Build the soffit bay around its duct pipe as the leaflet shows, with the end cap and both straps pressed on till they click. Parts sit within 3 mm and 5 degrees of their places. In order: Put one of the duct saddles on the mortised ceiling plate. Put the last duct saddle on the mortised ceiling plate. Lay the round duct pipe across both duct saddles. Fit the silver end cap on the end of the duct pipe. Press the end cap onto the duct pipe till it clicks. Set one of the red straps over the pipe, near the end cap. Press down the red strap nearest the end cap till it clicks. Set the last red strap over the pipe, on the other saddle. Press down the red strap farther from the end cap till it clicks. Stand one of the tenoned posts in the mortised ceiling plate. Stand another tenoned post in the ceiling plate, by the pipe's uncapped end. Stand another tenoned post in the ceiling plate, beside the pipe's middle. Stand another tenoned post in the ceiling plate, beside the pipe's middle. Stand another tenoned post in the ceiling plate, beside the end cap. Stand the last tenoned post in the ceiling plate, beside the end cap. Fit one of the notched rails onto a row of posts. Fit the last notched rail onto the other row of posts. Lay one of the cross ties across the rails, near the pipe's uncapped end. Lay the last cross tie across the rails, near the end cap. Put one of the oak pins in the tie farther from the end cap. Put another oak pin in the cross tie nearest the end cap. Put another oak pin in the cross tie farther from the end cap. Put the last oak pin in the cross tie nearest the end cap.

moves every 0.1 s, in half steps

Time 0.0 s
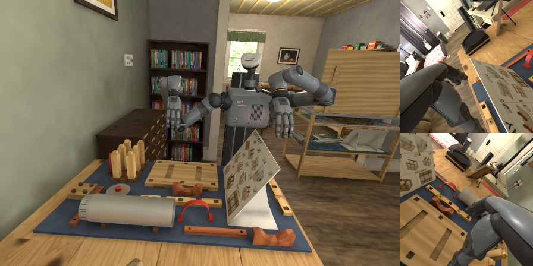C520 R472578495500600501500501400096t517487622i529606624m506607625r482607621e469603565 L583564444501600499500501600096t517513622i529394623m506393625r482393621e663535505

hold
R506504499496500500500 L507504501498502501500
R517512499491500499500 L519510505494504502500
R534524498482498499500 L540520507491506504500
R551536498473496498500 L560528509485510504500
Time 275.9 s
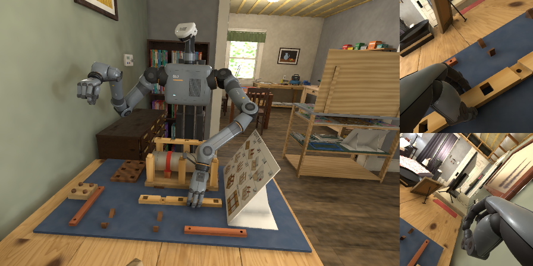C520 R384550456500591458501458409000t516540607i524551608m506544569r487541561e378578563 L498643425484598508505492600032t517478624i526430625m506430624r485431621e567561504

L501502502t503470490
L501488502t503469490i498519495m500510497
L501470502
L499446498
L500430500
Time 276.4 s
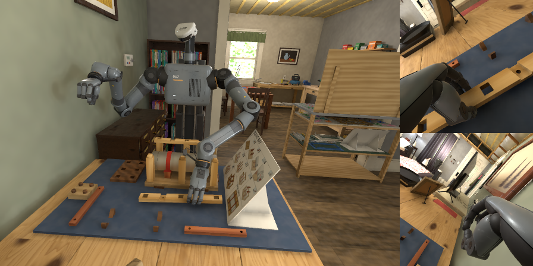C520 R384550456500591459501459409000t516540607i524551608m506544569r487541561e378578562 L498637426484598509504492600030t517477623i526431625m506431624r485431621e570558504

L500412500
L500398500t503471490i499518494e528448490
L499392503e528442490
L500392511e528446494
L498398531e532452504
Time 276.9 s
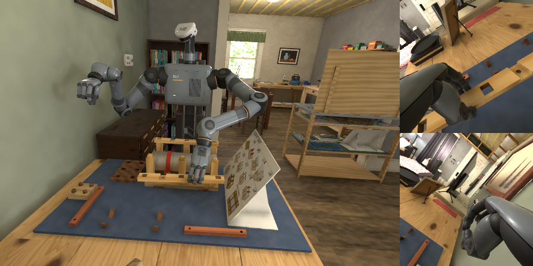C520 R384550456500591459501459409000t516540607i524551608m506544569r487541561e378578562 L498611427484598508504492600030t517478623i526431625m506431624r485431621e578546502

L496408552500502500500e539456514
L496430576501504502500
L497454593
L496478597501502502500
L495492589499502503500
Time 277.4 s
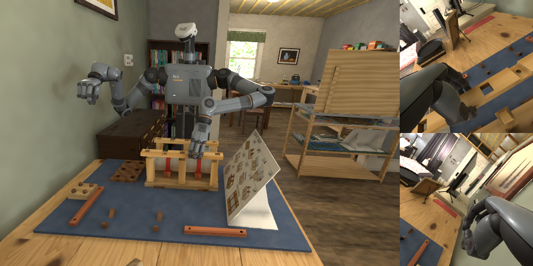C520 R384550456500591458501458409000t516540607i524551608m506544569r487541561e378578562 L497595447483598508506493600030t517478623i526431625m506431624r485431621e588539509

L495508565501502502500
L497518538
L498516516e504502505
Le502494499
hold
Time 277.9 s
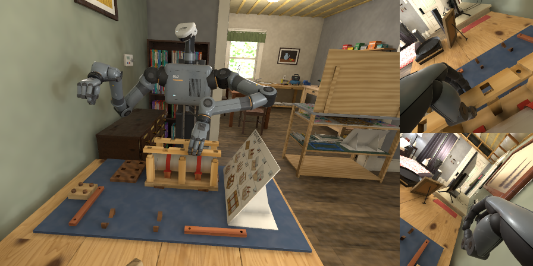C520 R384550456500591459501459409000t516540607i524551608m506544569r487541561e378578562 L496597456482598508507493600030t517478623i526431625m506431624r485431621e590540512

L500500500501500502500
hold
hold
L500506500498502501500
L501514502
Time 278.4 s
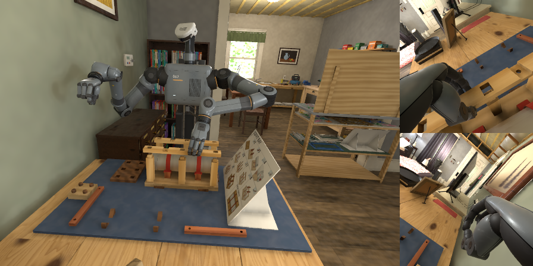C520 R384550456500591459501459409000t516540607i524551608m506544569r487541561e378578562 L496598456482598508507493599030t517478623i526431625m506431624r485431621e591540512

L501518502498500501500
L501520502496500502500
L500522500
L500520500
L500518500
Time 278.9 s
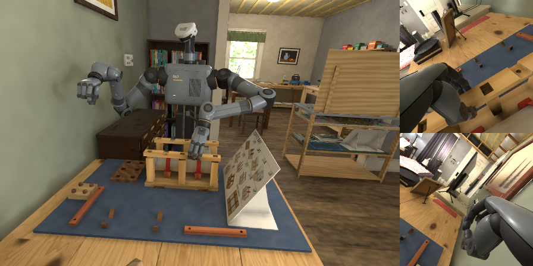C520 R384550456500591459501459409000t516540607i524551608m506544569r487541561e378578562 L496603456481598507508495600030t517478623i526431625m506431624r485431621e590543513

L500514500
L500508500
hold
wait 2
Rt501500500i500500501
Rt499492509i501512512m500499511r500498504
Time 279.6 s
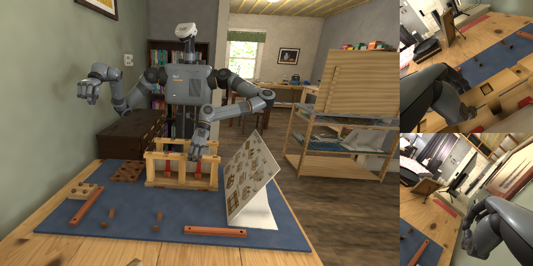C520 R384550456500591458501458409000t516540607i524551609m506544569r487541561e378578562 L496605456481598506508495600030t517478623i526431625m506431624r485431621e590544514

Rt499472516i503532518m500510535r501499527
Rt500459514i504548512m500537551r499522553
Rt501460506i504542502m500557541r496557553
Rr495566530
Rt501488498i501508498r497537508
